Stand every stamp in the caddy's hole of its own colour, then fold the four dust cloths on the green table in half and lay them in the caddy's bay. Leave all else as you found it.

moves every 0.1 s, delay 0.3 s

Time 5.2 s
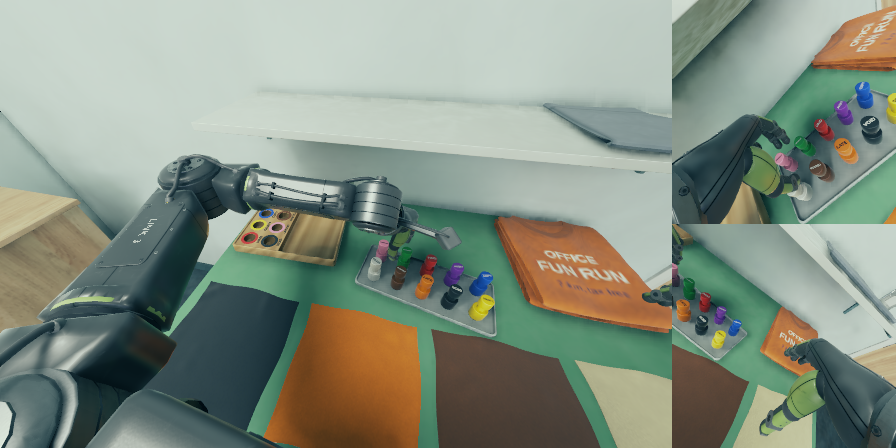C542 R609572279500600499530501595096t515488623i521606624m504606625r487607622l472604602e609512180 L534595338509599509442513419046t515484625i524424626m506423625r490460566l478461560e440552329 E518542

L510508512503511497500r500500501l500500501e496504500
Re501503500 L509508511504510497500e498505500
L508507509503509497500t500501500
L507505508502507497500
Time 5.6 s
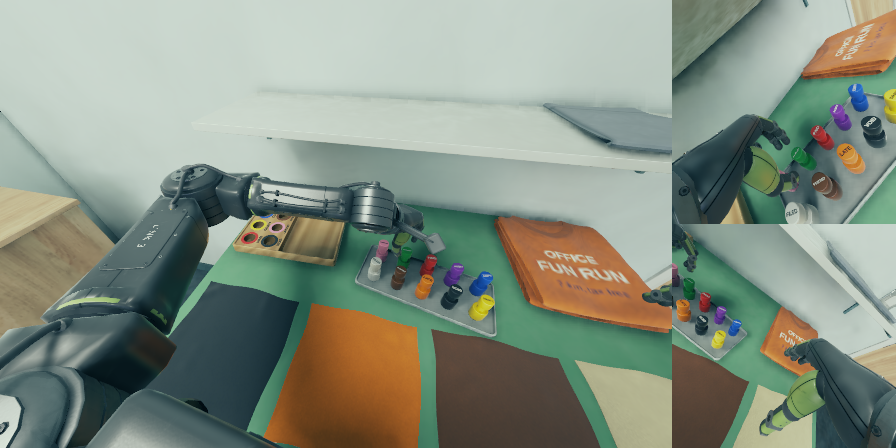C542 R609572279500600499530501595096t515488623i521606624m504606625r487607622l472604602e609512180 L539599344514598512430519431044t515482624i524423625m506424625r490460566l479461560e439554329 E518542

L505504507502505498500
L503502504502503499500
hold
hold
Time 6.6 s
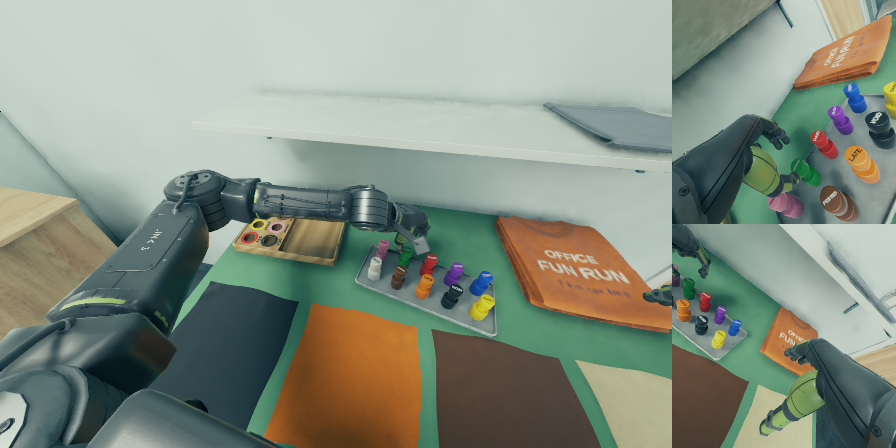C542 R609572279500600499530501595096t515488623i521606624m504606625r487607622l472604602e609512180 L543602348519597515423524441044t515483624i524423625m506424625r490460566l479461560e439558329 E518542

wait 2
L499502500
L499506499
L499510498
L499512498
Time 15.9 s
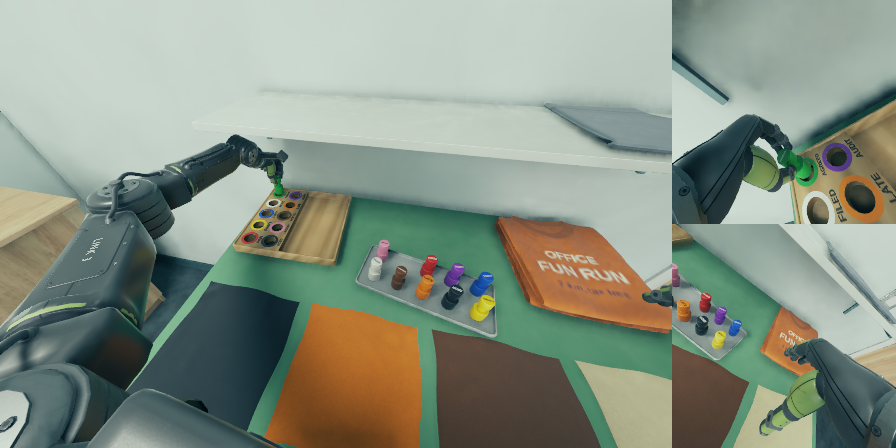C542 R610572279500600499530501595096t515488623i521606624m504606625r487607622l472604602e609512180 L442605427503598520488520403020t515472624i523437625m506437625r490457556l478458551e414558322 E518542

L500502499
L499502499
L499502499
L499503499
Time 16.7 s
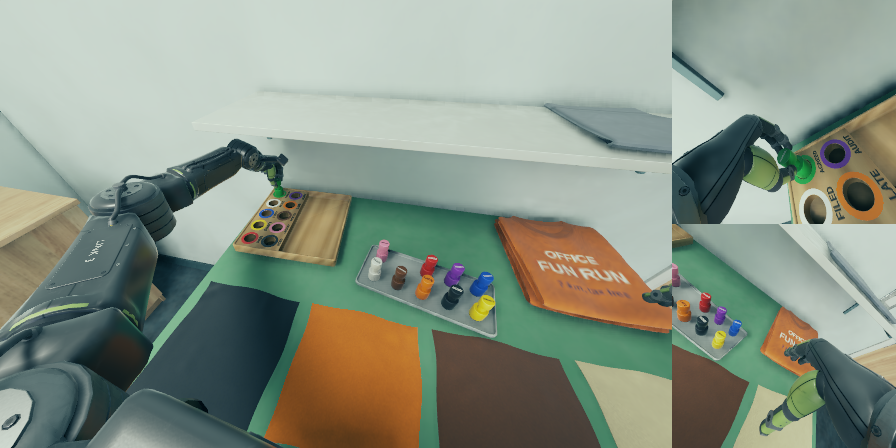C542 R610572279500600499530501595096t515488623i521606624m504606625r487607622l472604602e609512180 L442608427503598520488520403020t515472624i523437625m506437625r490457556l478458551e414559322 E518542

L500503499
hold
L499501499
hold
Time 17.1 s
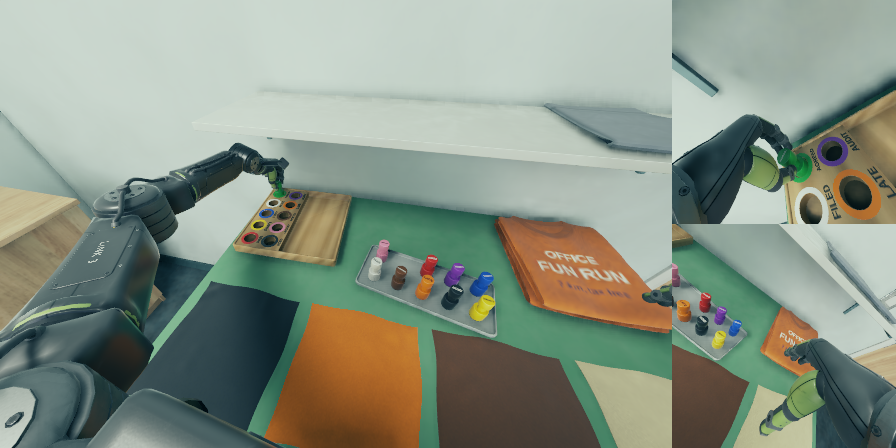C542 R610572279500600499530501595096t515488623i521606624m504606625r487607622l472604602e609512180 L442611427503598520488520403020t515472624i523437625m506437625r490457556l478458551e415560322 E518542

L500501499
hold
L500502499
L500499499
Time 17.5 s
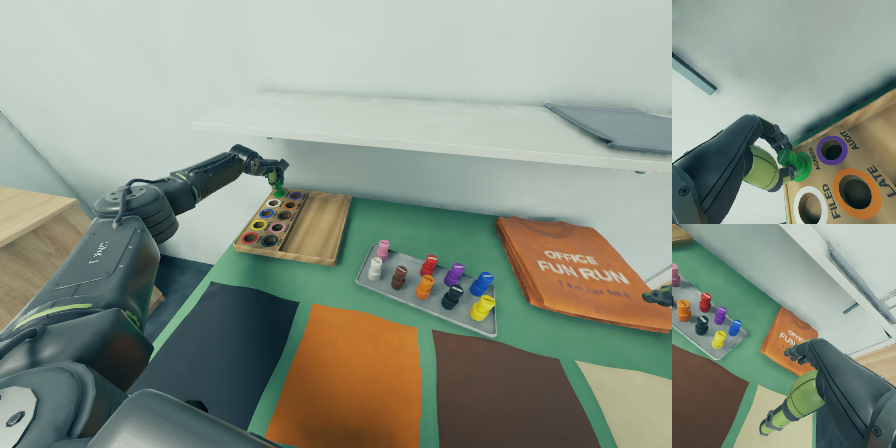C542 R610572279500600499530501595096t515488623i521606624m504606625r487607622l472604602e609512180 L442611427503598520488521403020t515472624i523436625m506437625r490457556l478458551e415561322 E518542

hold
L499499500
hold
hold
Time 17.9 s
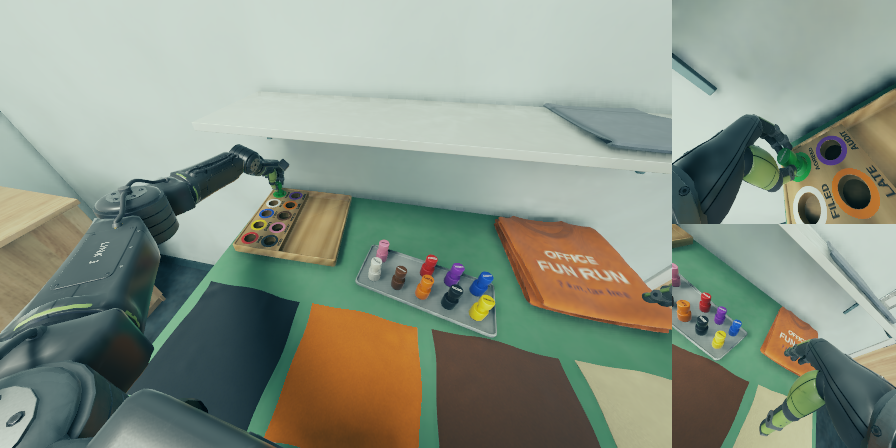C542 R610572279500600499530501595096t515488623i521606624m504606625r487607622l472604602e609512180 L442611427503598520488520403020t515472624i523436625m506437625r490457556l478458551e415561322 E518542

hold
Lt501493498i500504499m500503499
Lt501500500i500501500m500501500
Lt500502500i500498500m500498500
Lt500504500i500495500m500496500
Lt499510500i500489500m500488500r500501502l500501501
Li500489500m500488500r500503503l500501503
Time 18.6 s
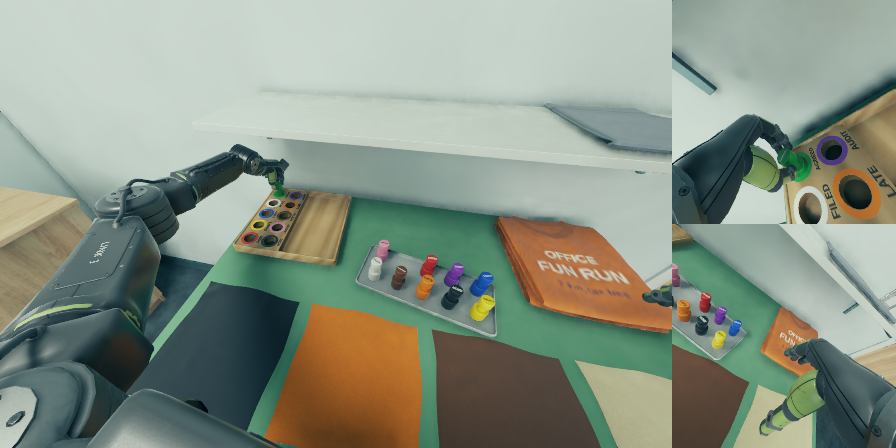C542 R610572279500600499530501595096t515488623i521606624m504606625r487607622l472604602e609512180 L442611427503598520488520403022t516473624i524436625m506436625r490457556l478458551e415561322 E518542

Lm500492500r500502506l500501503
Lm500498500r500501504l501502504
Ll501501505
Lr500500502
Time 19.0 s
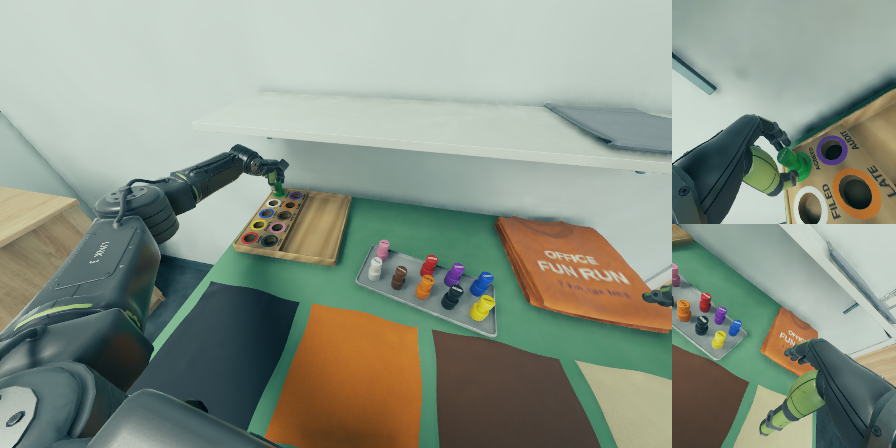C542 R610572279500600499530501595096t515488623i521606624m504606625r487607622l472604602e609512180 L442611427503598520488520403043t515482624i524425625m506424625r490459558l478459553e415561322 E518542

L500497499r500500502l500500502
L500493499501500500500r500500502l500500502
L500489499502500500500r500500502
L499486498503500500500r500500502
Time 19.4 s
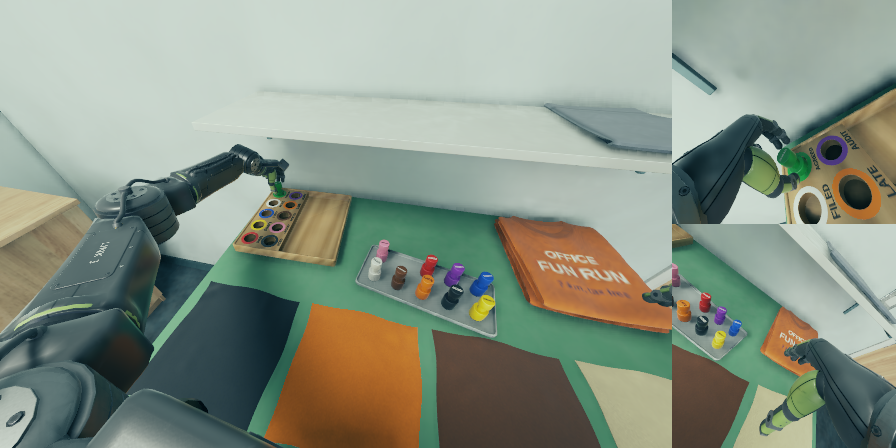C542 R610572279500600499530501595096t515488623i521606624m504606625r487607622l472604602e609512180 L442611427503598520488520403045t515484624i524423625m506423625r490460563l479461558e415561322 E518542

L500485498504500500500r500500502
L500484499504500499500
L500488499503500499500
L500494499
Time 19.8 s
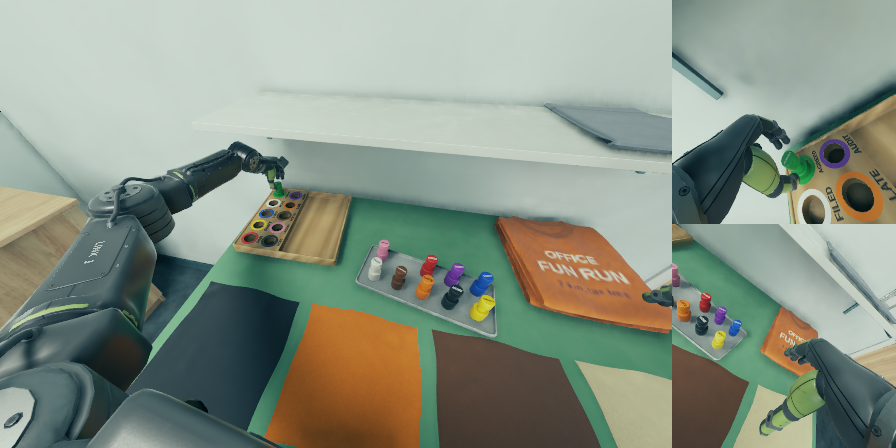C542 R610572279500600499530501595096t515488623i521606624m504606625r487607622l472604602e609512180 L442608427503597523488523403045t515484624i524423625m506423625r490460565l478461560e413559321 E518542

L500498499
hold
hold
L515499488500503500500
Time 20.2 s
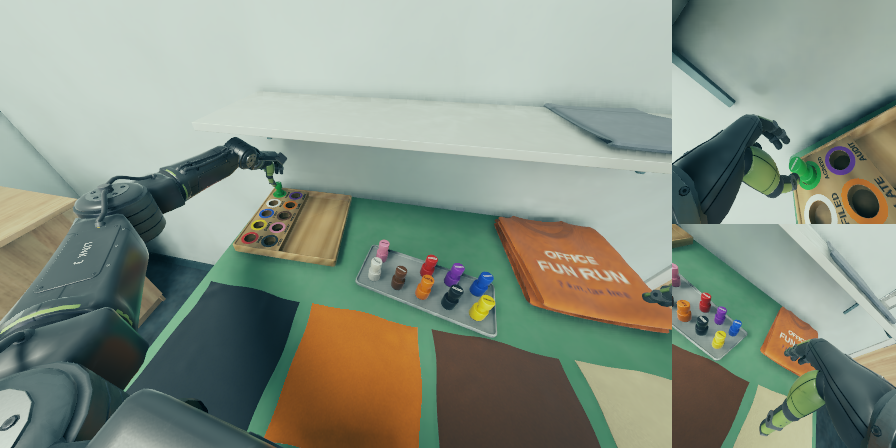C542 R610572279500600499530501595096t515488623i521606624m504606625r487607622l472604602e609512180 L442603427503596527488527404045t515484624i524423625m506423625r490460566l478461560e411558320 E518542

L530499476500506500500
L536499471500507500500
L536499471500506500500e492497495
L537499472500506500500e497496499
L537498473500507500500
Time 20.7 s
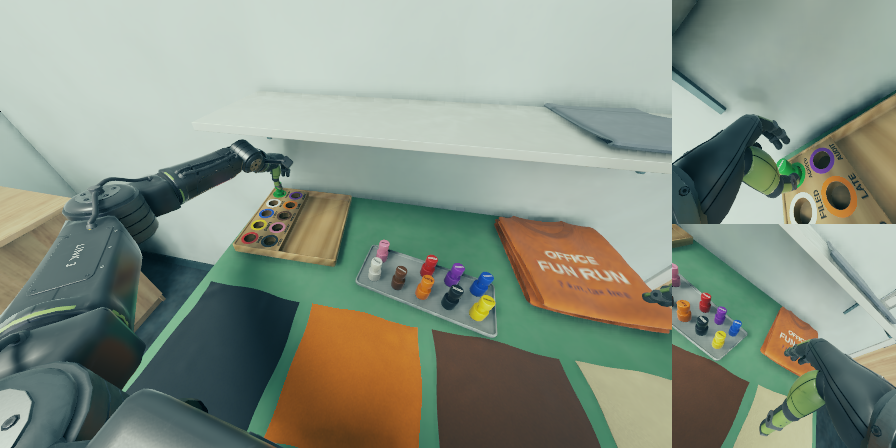C542 R610572279500600499530501595096t515488623i521606624m504606625r487607622l472604602e609512180 L453603419505596527482527406045t515484624i524423625m506423625r490460566l478461560e407558318 E518542

L536499472500507500500
L536498472500507500500
L536499472499507500500
L536499473499507500500
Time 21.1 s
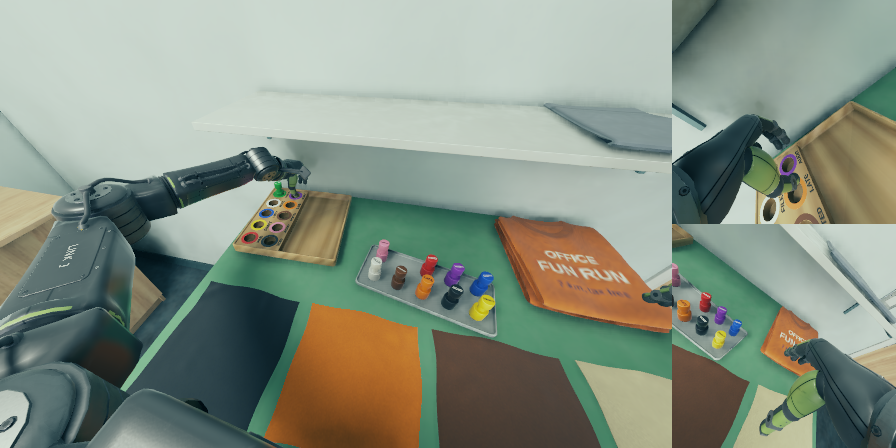C542 R610572279500600499530501595096t515488623i521606624m504606625r487607622l472604602e609512180 L469603408507596527472528408045t515484624i524423625m506423625r490460566l478461560e406557317 E518542

L536500473500506500500e507499504
L536500472500506500500
L536499473500507500500
L536499473499507500500
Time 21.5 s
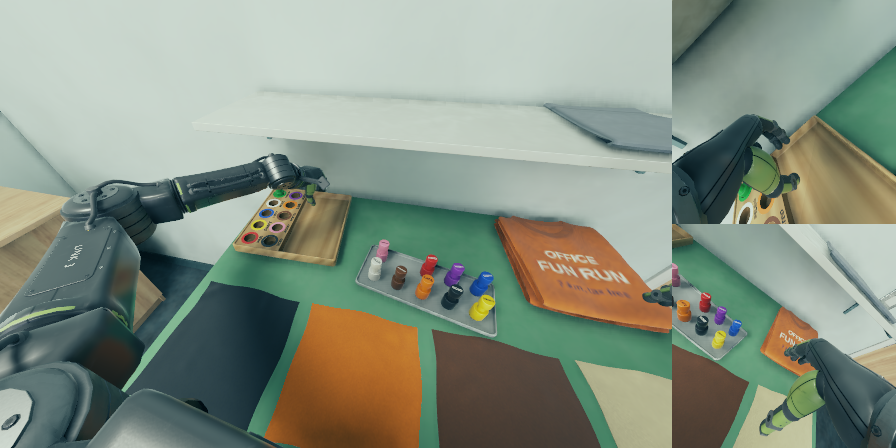C542 R610572279500600499530501595096t515488623i521606624m504606625r487607622l472604602e609512180 L485603396510596526464528411045t515484624i524423625m506423625r490460566l478461560e408558319 E518542

L536498472499507500500
L536497472500507500500e515499507
L536497473500506500500e519499508
L535497473499506500500e520498508
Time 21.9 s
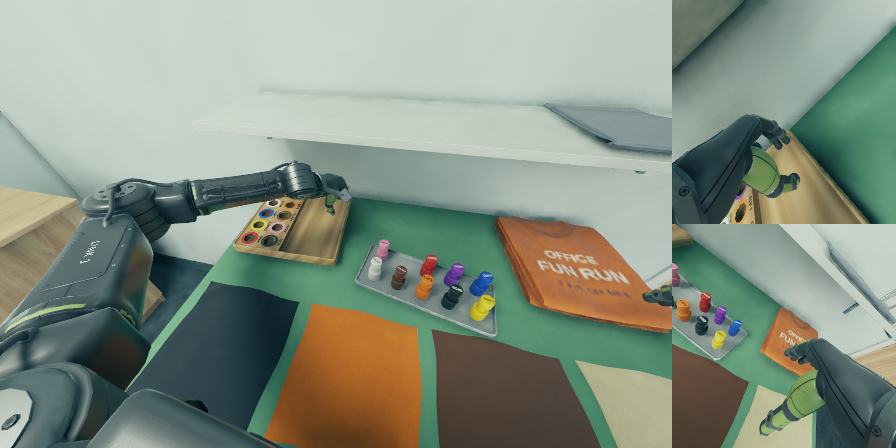C542 R610572279500600499530501595096t515488623i521606624m504606625r487607622l472604602e609512180 L499603386512596524456527414045t515484624i524423625m506423625r490460566l478461560e412559321 E518542

L535498473499507500500
L536497473500507500500
L536497473500506500500
L535497473499506500500
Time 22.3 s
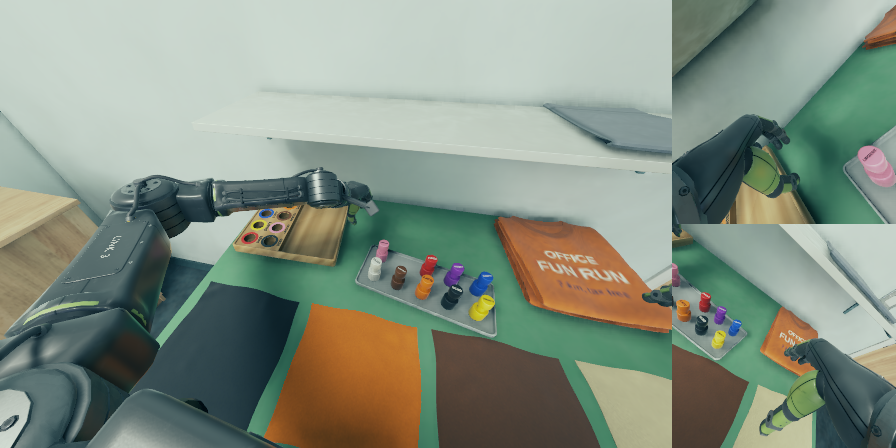C542 R609572279500600499530501595096t515488623i521606624m504606625r487607622l472604602e609512180 L515602374514596523448527419045t515484624i524423625m506423625r490460566l478461560e420559324 E518542

L535496473499507500500e529496506
L535496473500507500500
L535497473500506500500
L535497473499506500500
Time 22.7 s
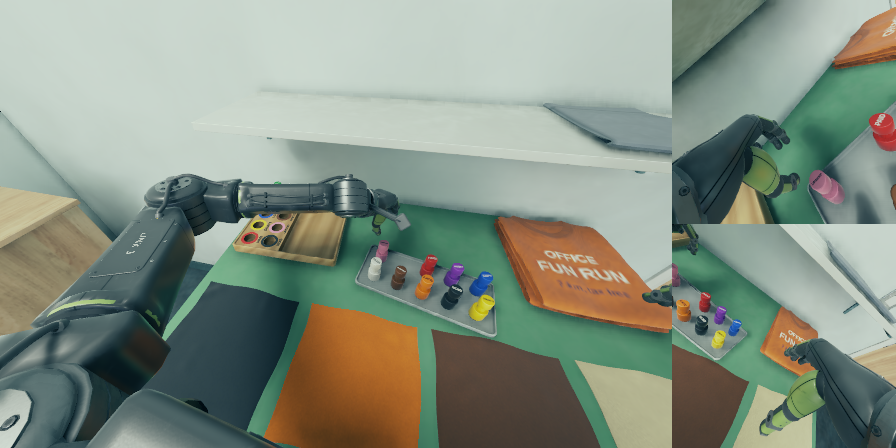C542 R609572279500600499530501595096t515488623i521606624m504606625r487607622l472604602e609512180 L532601363516597520440526424045t515484624i524423625m506423625r490460566l478461560e431559328 E518542

L535497473499507500500
L534497473500507500500e531495500
Re500498500 L534497473500506500500e533495498
L533496474500506500500
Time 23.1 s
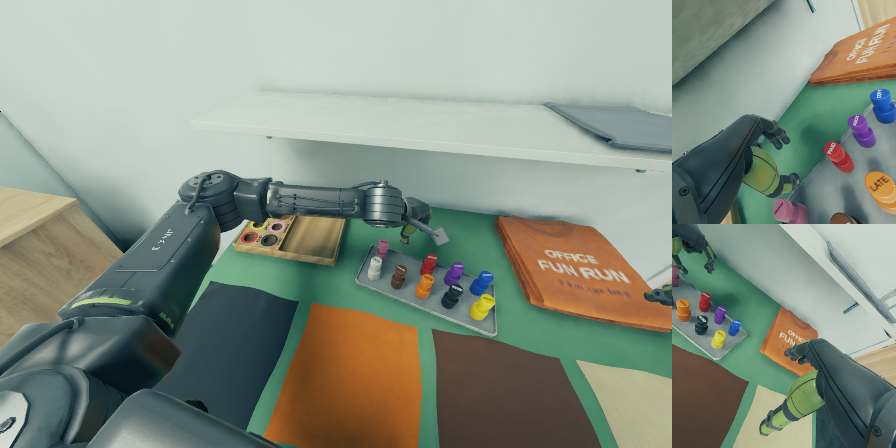C542 R609572279500600499530501595096t515488623i521606624m504606625r487607622l472604602e609512180 L550600350517597518432525431045t515484624i524423625m506423625r490460566l478461560e447558329 E518542

L531496476500506500500
L527501479500505500500
L520505485500503500500
L512511490500502500500
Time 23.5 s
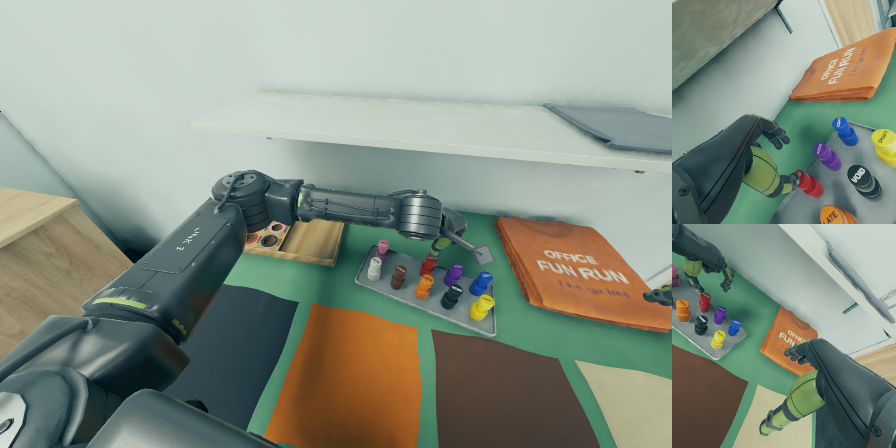C542 R609572279500600499530501595096t515488623i521606624m504606625r487607622l472604602e609512180 L565599339518597516425524438045t515484624i524423625m506423625r490460566l478461560e461558328 E518542

L505516495
L500518498500501499500
L498517500e500509499
L499514500e501506499
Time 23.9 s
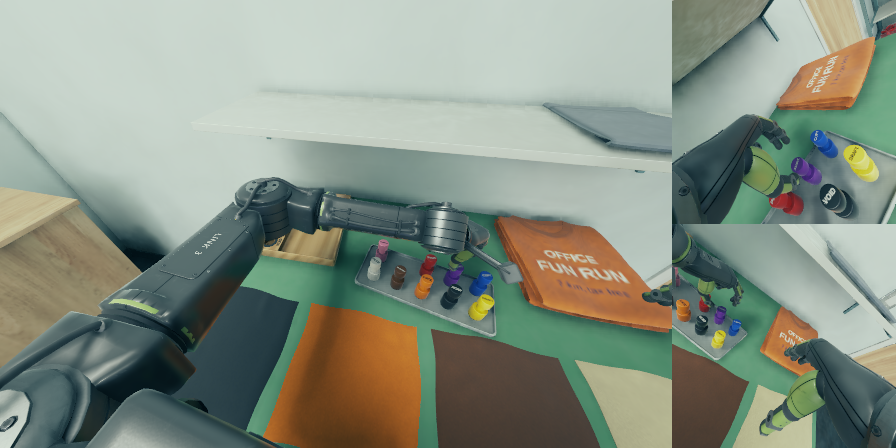C542 R609572279500600499530501595096t515488623i521606624m504606625r487607622l472604602e608512180 L571603335518597515423524441045t515484624i524423625m506423625r490460566l478461560e467560327 E518542

L499511499
L499508499
hold
hold
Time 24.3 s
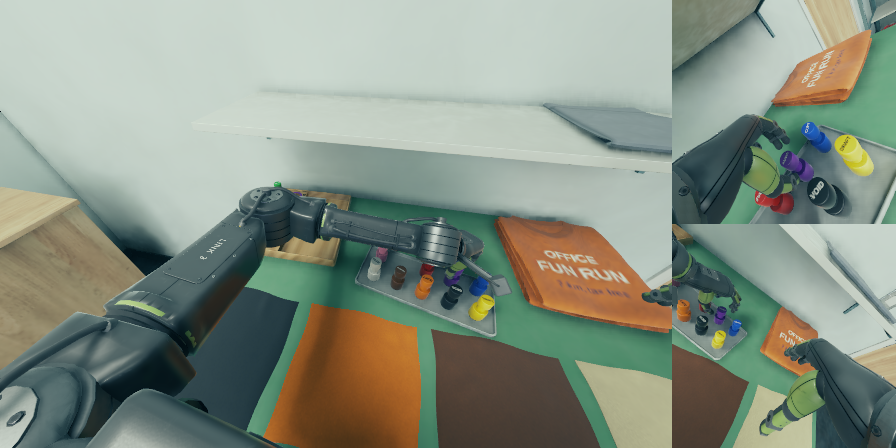C542 R609572279500600499530501595096t515488623i521606624m504606625r487607622l472604602e608512180 L571611334519597515423524441045t515484624i524423625m506423625r490460566l478461560e467564326 E518542

Lt500495500i500505500m500505500
hold
Lt500495500i500505500m500505500
Lt500496500i500505500m500505500
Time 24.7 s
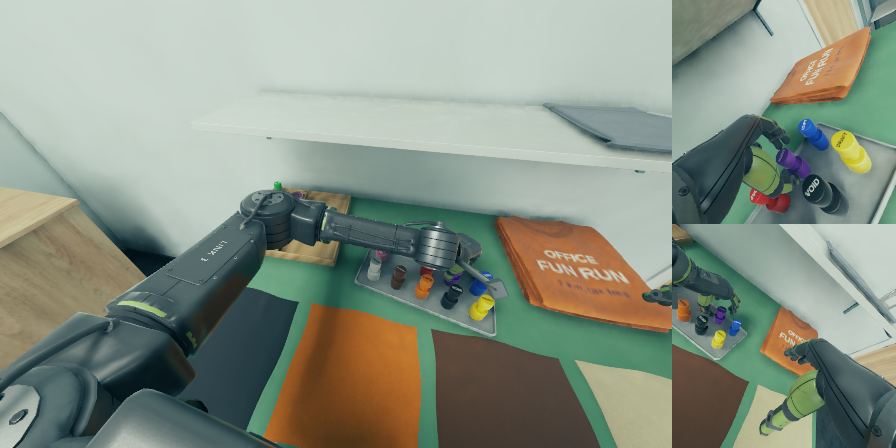C542 R609572279500600499530501595096t515488623i521606624m504606625r487607622l472604602e608512180 L571612334519597515423524441043t515483624i524424625m506425625r490460566l478461560e467565326 E518542

Lt500496500i500505500m500505500
Lt500496500i500505500m500505500
Lt500496500i500505500m500505500
Lt500495500i500505500m500505500
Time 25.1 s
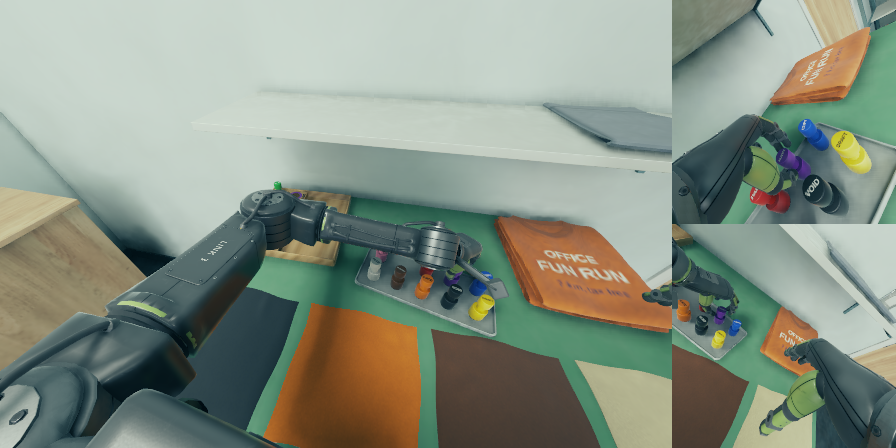C542 R609572279500600499530501595096t515488623i521606624m504606625r487607622l472604602e608512180 L571612334519597515423524441030t515477624i524431625m506432625r490460566l478461560e467565326 E518542

Lt500495500i500505500m500502500
Lt500501500i500505500m500500499
Lt500497499i500501500m500503499
Lt501490498i499502499m500506499r500500498l501500498
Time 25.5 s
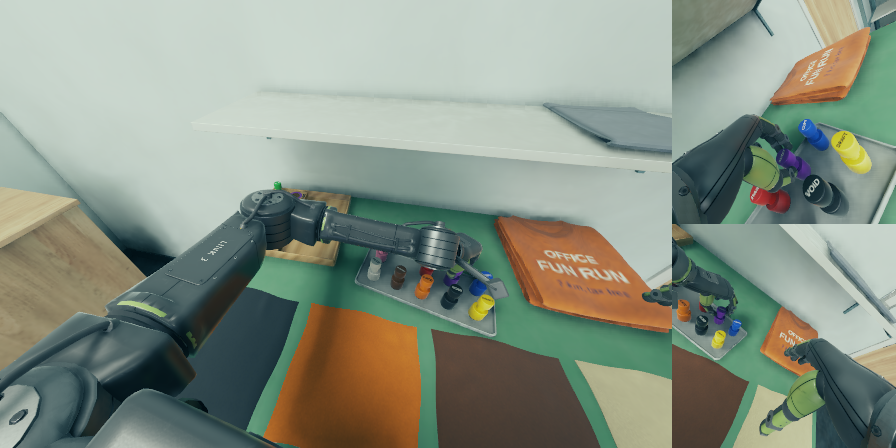C542 R609572279500600499530501595096t515488623i521606624m504606625r487607622l472604602e608512180 L571612334519597515423524441022t515473625i524437626m506435626r490460566l478461560e467565326 E518542

Lt501486497i499503498m500506498r500500497
Lt501488497i499504498r500500497l501500497
Lt501488497i499506498m500507497r500500497
Lr500500497l500500497
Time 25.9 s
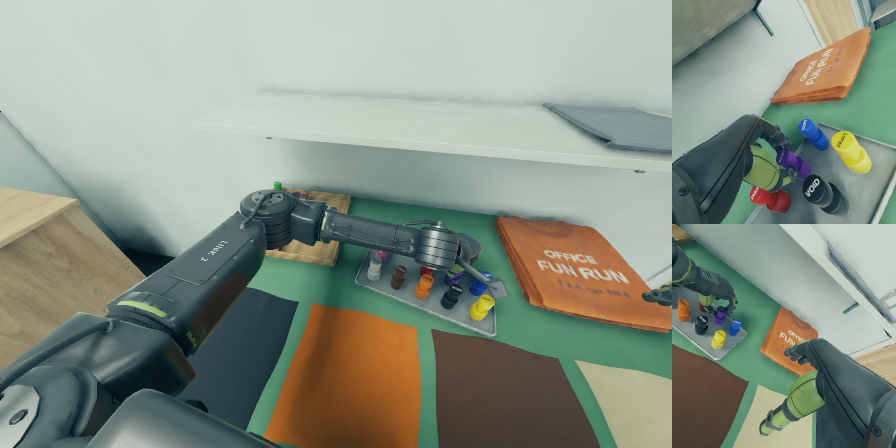C542 R609572279500600499530501595096t515488623i521606624m504606625r487607622l472604602e608512180 L571612334519597515423524441021t515472625i524438625m506436626r490460564l479461558e467565326 E518542

Lr500500497
Lt501487497r500500497l500500498
Lr500499497l500499498
Ll500499498
Lm500508498r500499498l500499498
L498500500t501486496l500499498
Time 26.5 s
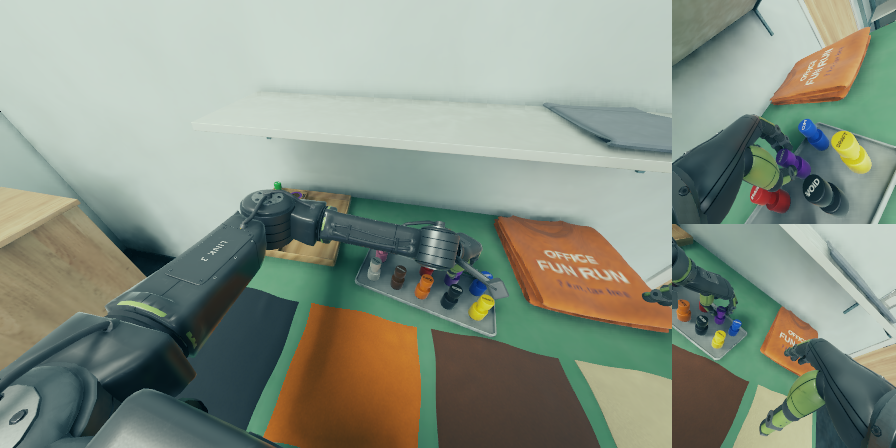C542 R609572279500600499530501595096t515488623i521606624m504606625r487607622l472604602e608512180 L571612334519597515423524441020t515472625i524438625m506436625r490459558l479460553e467565326 E518542

Lr499499499
Lm499508497r499499499l500499499
hold
Lt501486496i499507498r500499499
Lt501485496
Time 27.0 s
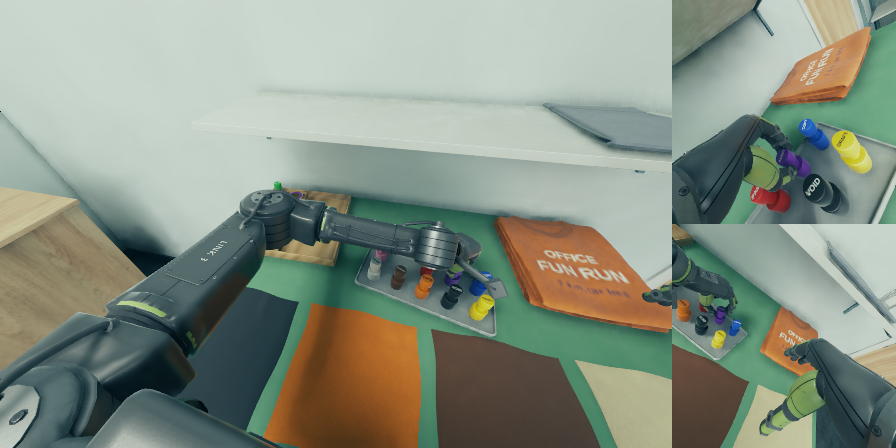C542 R609572279500600499530501595096t515488623i521606624m504606625r487607622l472604602e609512180 L571612335519597515423524441020t515472624i524438625m507436626r490458557l478459551e467565326 E518542

L499497500m500509497
L499493500r500499500
L499487501
L499484504500499500500
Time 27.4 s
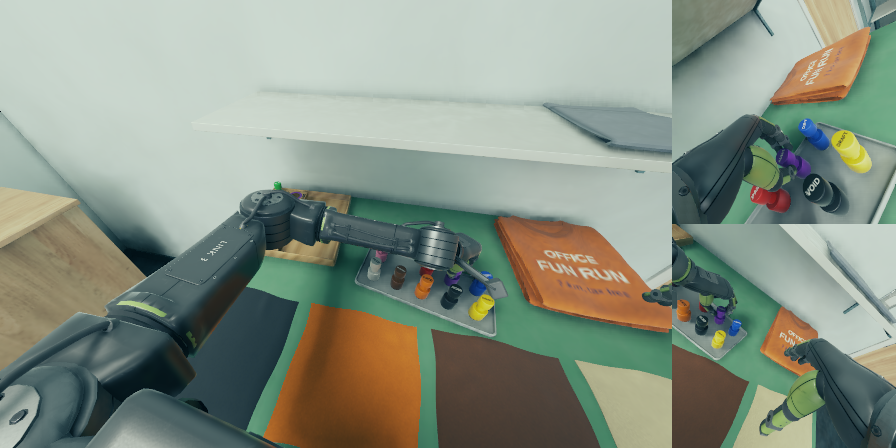C542 R609572279500600499530501595096t515488623i521606624m504606625r487607622l472604602e608512180 L571612335519597515423524441020t515472624i524438625m506436626r490458556l478458551e467565326 E518542

L501485510500498500500
L503488519500496499500
L505491528501495498500e506494499
L506494534501494498500
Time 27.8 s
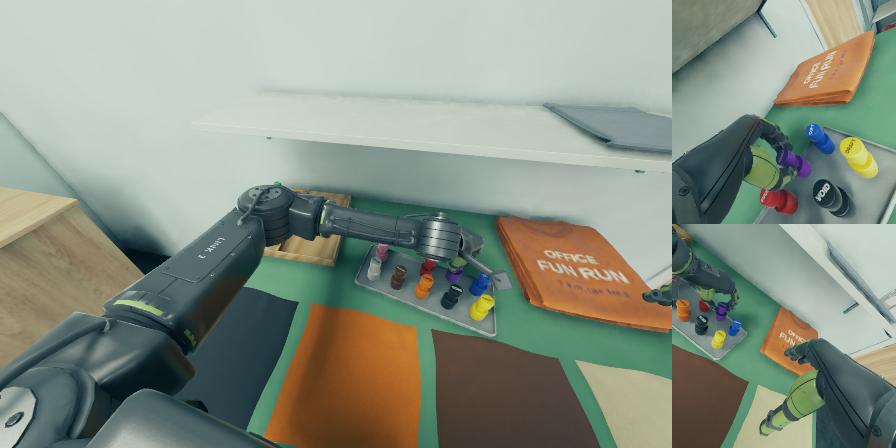C542 R609572279500600499530501595096t515488623i521606624m504606625r487607622l472604602e609512180 L571606337519597515424524440020t515472625i524438625m506436626r490457556l478458551e467562327 E518542

L502496535501494499500
L495497533501494499500
L484497528501494499500
L473498523501494499500
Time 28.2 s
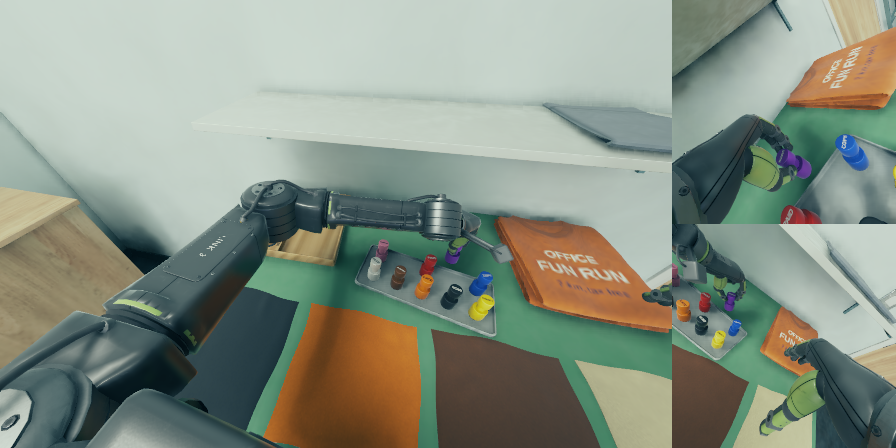C542 R609572279500600499530501595096t515488623i521606624m504606625r487607622l472604602e608512180 L573604351519597518429526434020t515472625i524438625m506436626r490457556l478458551e470561326 E518542

L467498520501495499500e472499506
L464499519501495499500e471496506
L464498519501495500500
L465499519500495500500
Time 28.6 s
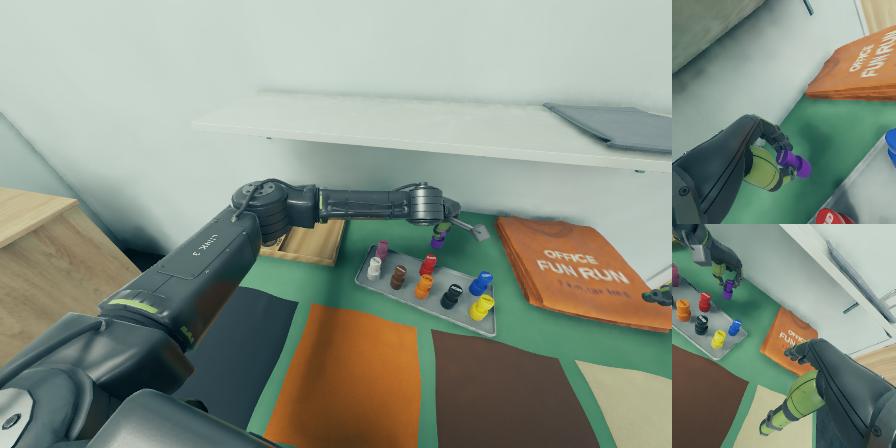C542 R609572279500600499530501595096t515488623i521606624m504606625r487607622l472604602e608512180 L564604362518596520436527428020t515472625i524438625m506436626r490457556l478458551e462561328 E518542

L465498519500495500500
L465500519500495500500
L464499519500495500500
L465499519500496500500e474497499
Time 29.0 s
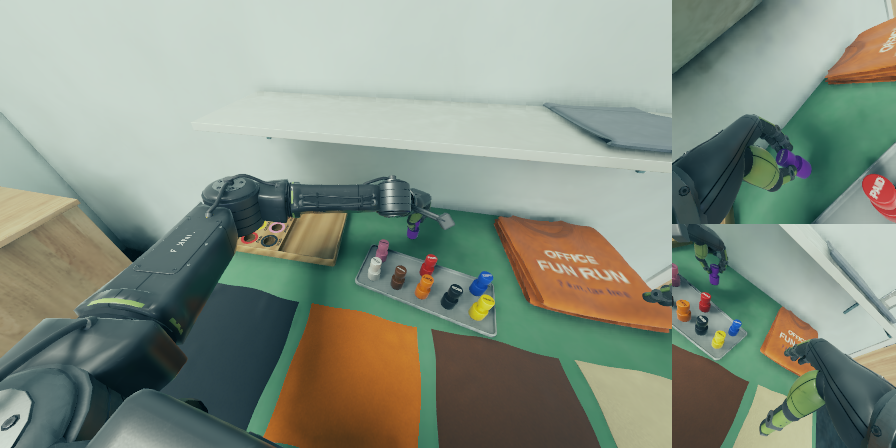C542 R609572279500600499530501595096t515488623i521606624m504606625r487607622l472604602e609512180 L550603369517596522441528425020t515472625i524438625m506436626r490457556l478458551e452560329 E518542

L465498519500495500500e474495498
L465498519500495500500e475497497
L464499519500495500500e475500496
L465499519500495500500e478500496
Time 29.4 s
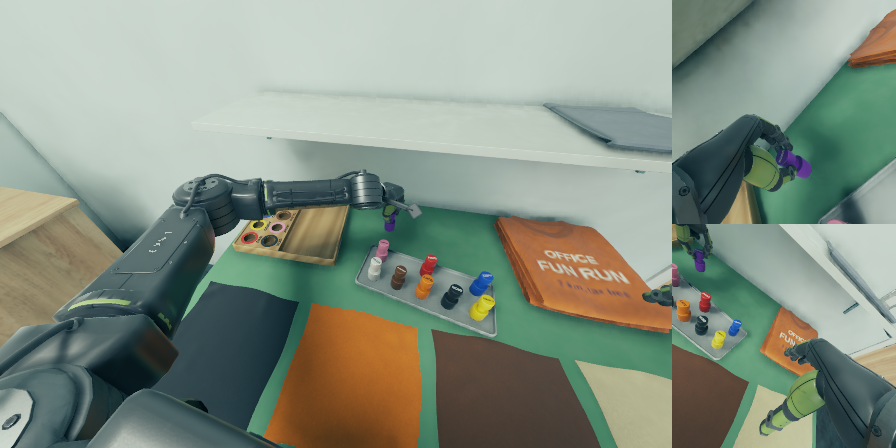C542 R609572279500600499530501595096t515488623i521606624m504606625r487607622l472604602e609512180 L535604378516596523446528421020t515472625i524438625m506436626r490457556l478458551e441560329 E518542

L465499519500495500500t500485495m500509496e480498496
L465499520500494500500e480499495
L465499520500494500500e482499495
L466499520500494500500e483497495
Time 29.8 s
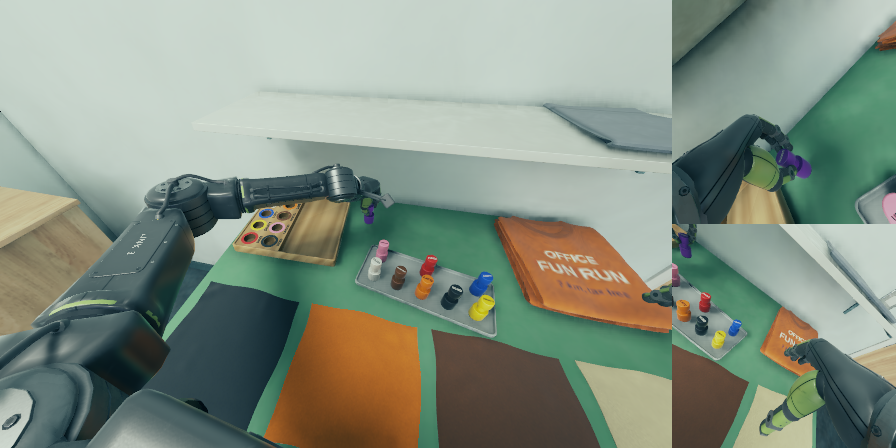C542 R609572279500600499530501595096t515488623i521606624m504606625r487607622l472604602e609512180 L518604387514596525453528416020t515472624i524438625m506436626r490457556l478458551e428560327 E518542

L466499521499494500500
L465500521499494500500
L466498521500494500500
L465499520499493501500
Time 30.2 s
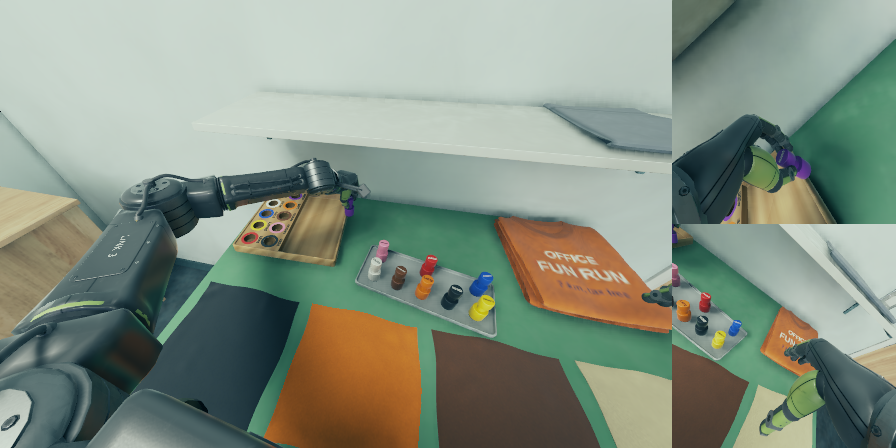C542 R609572279500600499530501595096t515488623i521606624m504606625r487607622l472604602e609512180 L503604396511596525461527412020t515472624i524439625m506437625r490457556l478458551e421559325 E518542

L465499520499493501500
L466499520500494500500
L466499520500494500500e494497498
L466499521500494500500e496496499
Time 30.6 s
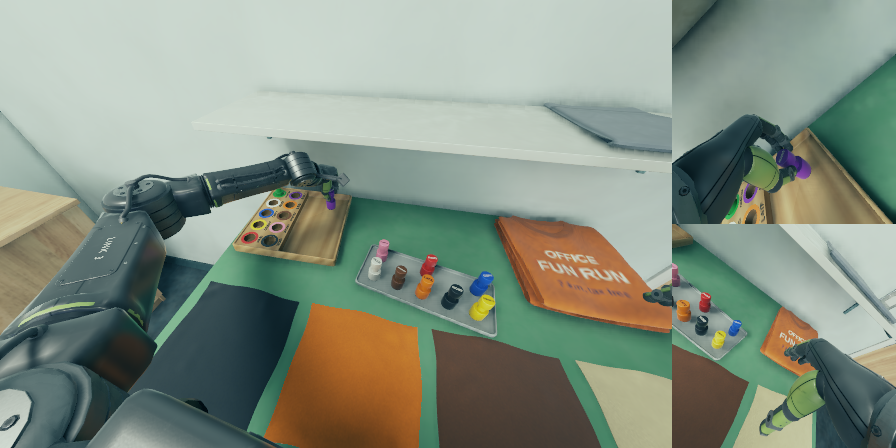C542 R610572279500600499530501595096t515488623i521606624m504606625r487607622l472604602e609512180 L488604405508597525470526408020t515472624i524439625m506437625r490457556l478458551e417559323 E518542

L467499520500494500500e497498499
L468500519499494501500e500499501
L471498517499494500500
L475499515500495500500
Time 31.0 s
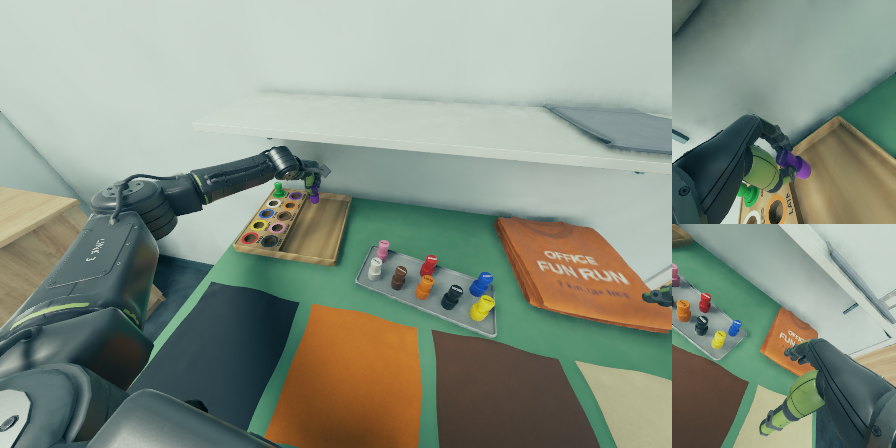C542 R610572279500600499530501595096t515488623i521606624m504606625r487607622l472604602e609512180 L474605414506597525478525406020t515472624i524439625m506437625r490457556l478458551e415558322 E518542

L478497513500496500500
L482499510500497501500
L486499508500497500500
L490499506500498500500
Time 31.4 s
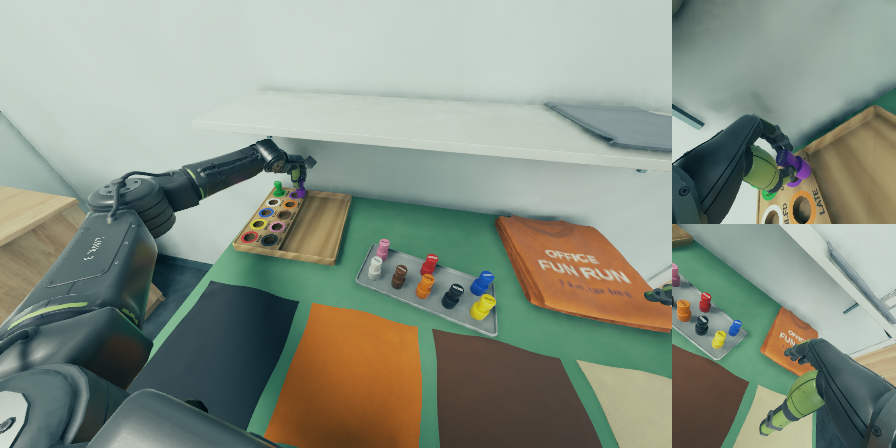C542 R610571279500600499530501595096t515488623i521606624m504606625r487607622l472604602e609512180 L462603421504597524485524404020t515472624i524439625m506437625r490457556l478458551e415557322 E518542

L494499503
hold
L499498499
Lt501484496i499505499
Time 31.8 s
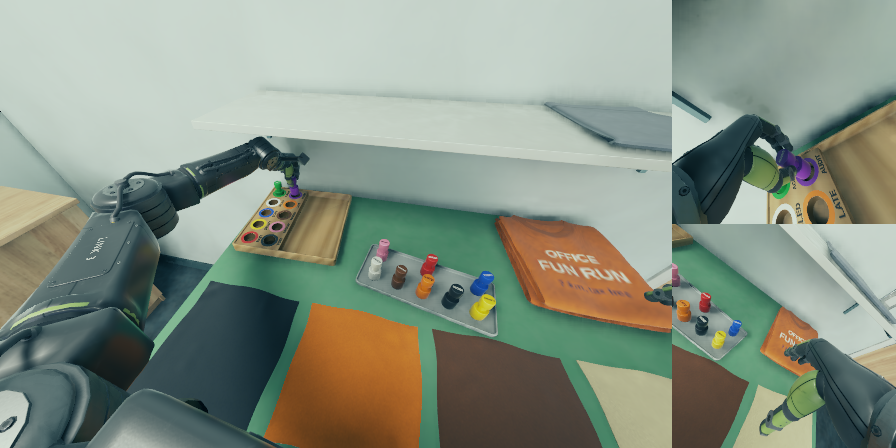C542 R610571279500600499530501595096t515488623i521606624m504606625r487607622l472604602e609512180 L458604424503597523487524404020t515472624i524439625m506437625r490457556l478458551e416558322 E518542

hold
hold
hold
L500498499
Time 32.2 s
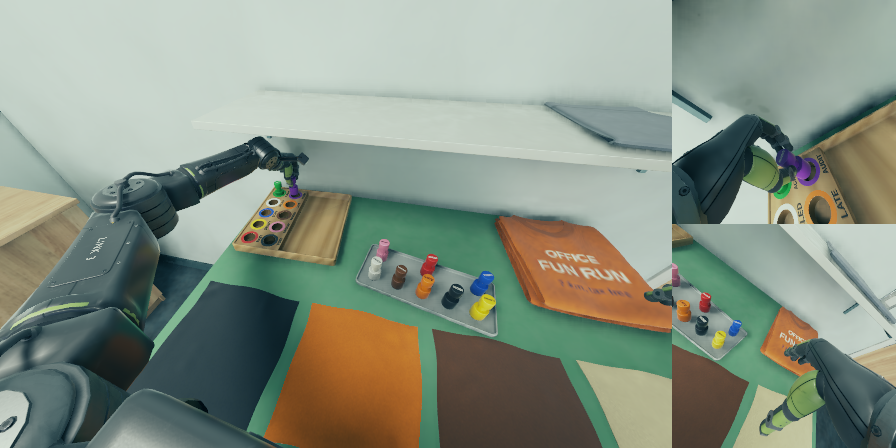C542 R610571279500600499530501595096t515488623i521606624m504606625r487607622l472604602e609512180 L457604424503597524487524404020t515472624i524439625m506437625r490457556l478458551e415558322 E518542

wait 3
L501499500
L502500500499500500500
L502501501498500500500
L501501501498500500500
L501502500498500500500
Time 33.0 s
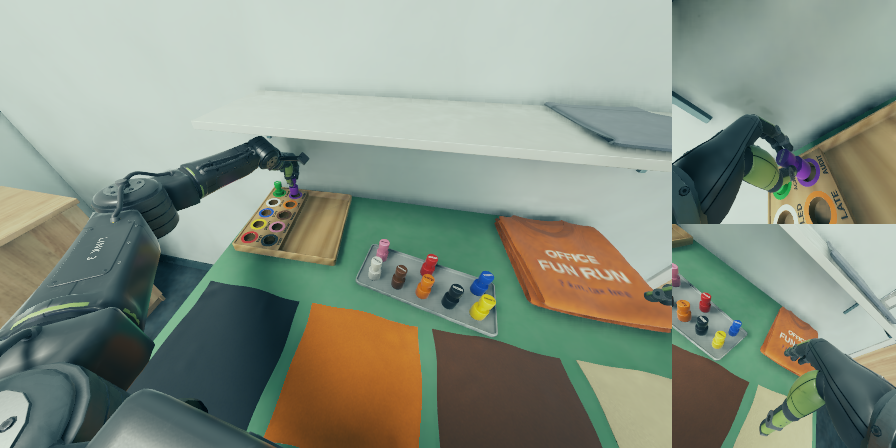C542 R610571279500600499530501595096t515488623i521606624m504606625r487607622l472604602e609512180 L458604424503597523487524404020t515472624i524439625m506437625r490457556l478458551e416558323 E518542

L500502500
L500501499
L499501499
L499502499
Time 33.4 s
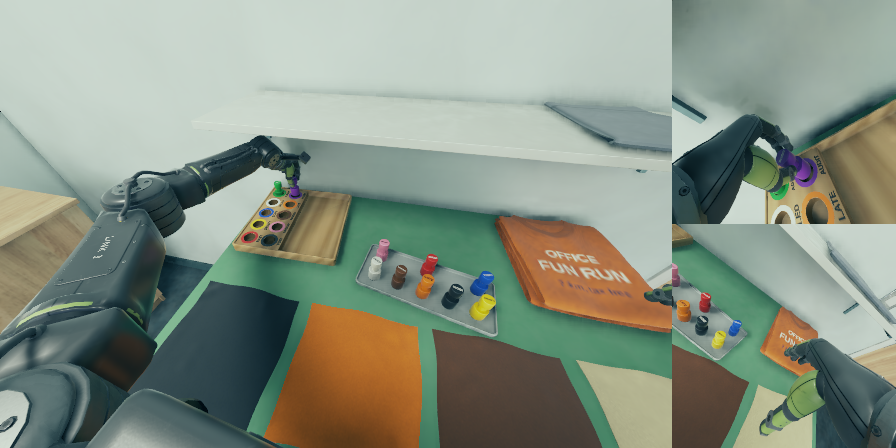C542 R610571279500600499530501595096t515488623i521606624m504606625r487607622l472604602e609512180 L458605424503598520487520403020t515472624i524439625m506437625r490457556l478458551e418558324 E518542

L499502499
L500503499
L500504499
L500504499
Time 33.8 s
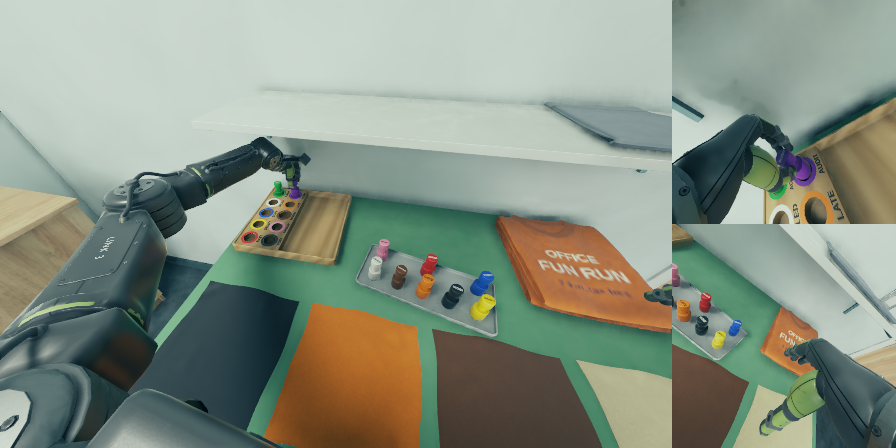C542 R610571279500600499530501595096t515488623i521606624m504606625r487607622l472604602e609512180 L458606424503598520487521403020t515472624i524439625m506437625r490457556l478458551e418558324 E518542

L499504499
L499504499
L500504500
L500503500
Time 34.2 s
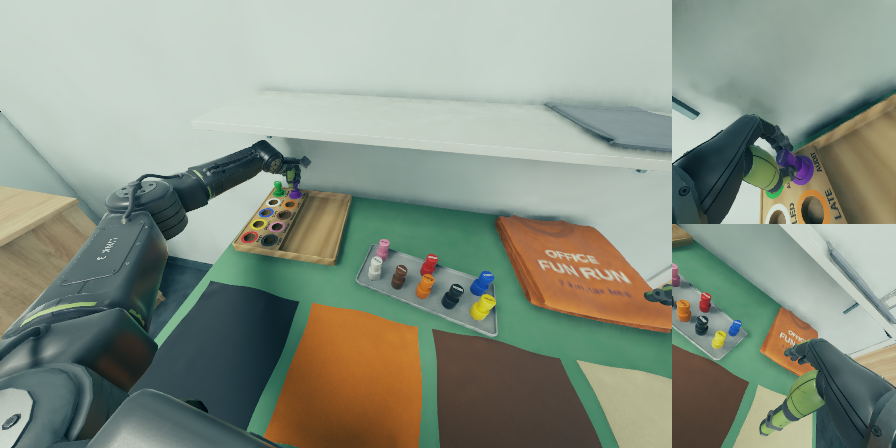C542 R610571279500600499530501595096t515488623i521606624m504606625r487607622l472604602e609512180 L458609424503598520487521403020t515472624i524439625m506437625r490457556l478458551e419560324 E518542

L500502499
L499501499
L499501499
hold
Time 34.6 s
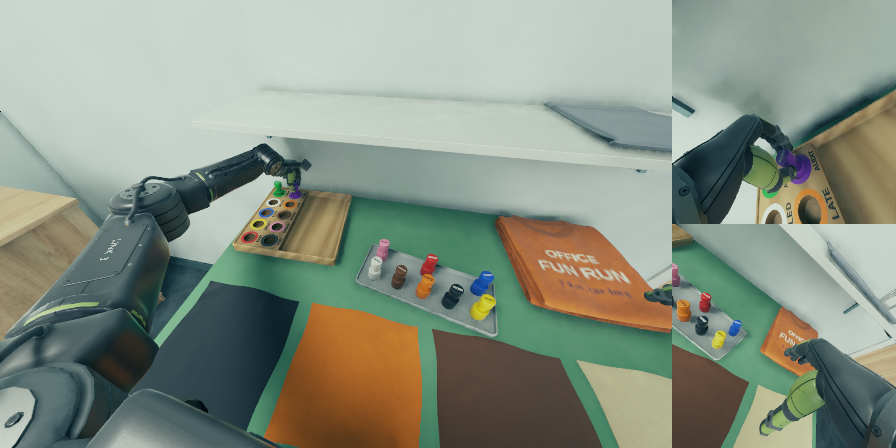C542 R610571279500600499530501595096t515488623i521606624m504606625r487607622l472604602e609512180 L459611424503598520487521403020t515472624i524439625m506437625r490457556l478458551e419561324 E518542

L500501499
hold
L500499499
hold
hold
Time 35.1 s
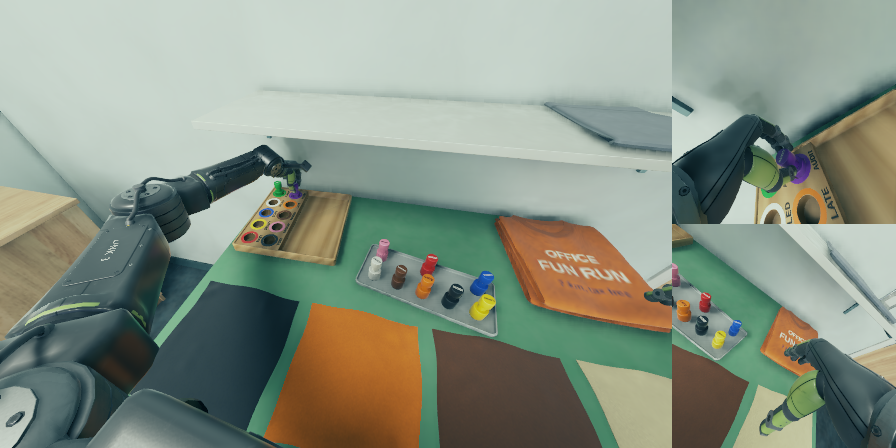C542 R610571279500600499530501595096t515488623i521606624m504606625r487607622l472604602e609512180 L459611425503598520487521403020t515472624i524438625m507437625r490457556l478458551e419561324 E518542

L499499499
hold
hold
Lt501485496m499508497
Lt500493498i500503499m500504498
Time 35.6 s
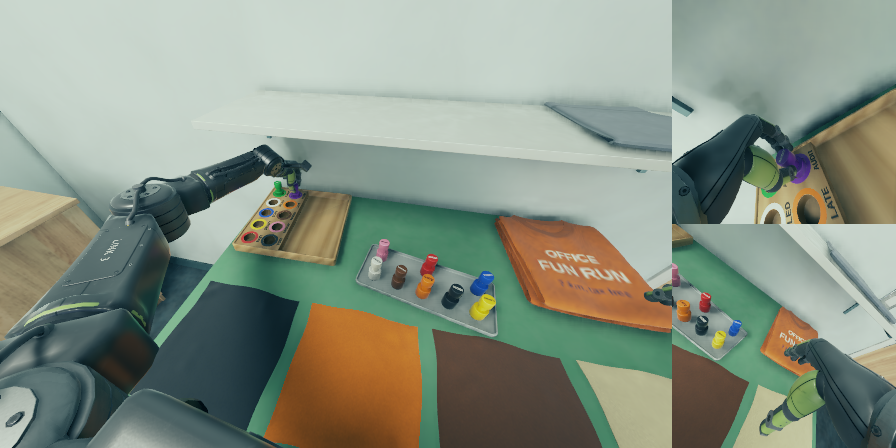C542 R610571279500600499530501595096t515488623i521606624m504606625r487607622l472604602e609512180 L458611424503598520487521403020t515472624i524438625m507437625r490457556l478458551e419561324 E518542

Lt500501500i500499500m501500500
Lt500502500i500497500m500498500
Lt500504500i500496500m500496500
Lt500511500i500487500m500488500r500502502l500501502
Lt500510500i500487500m500488500r500503504l501502503
